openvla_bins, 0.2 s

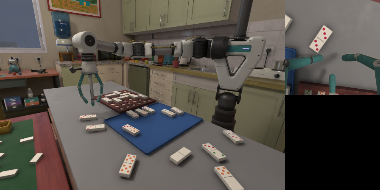R -255 34 738, -1 95 30, -36 -29 89, 48, tips 0 -30 200, 26 15 199, -26 15 200. Base. Camera 330, 2 -95 -30

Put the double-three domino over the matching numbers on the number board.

125 146 113 128 136 131 70 128 128 128 128 128 128 128 128 128 128 128 128
